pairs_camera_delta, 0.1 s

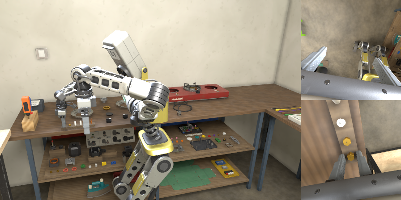R -586 167 1697, 0 94 35, 27 34 -90, 27. L -256 97 1000, -1 94 35, -26 -34 90, 110. Base. Camera 789, 1 -94 -35

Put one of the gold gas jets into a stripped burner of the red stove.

R: position x=+0 y=+0 z=+0 rotation rx=+0.4 ry=-0.1 rz=+0.3 grip=-27 | base forward=+0 left=+0 turn_left=+0.0
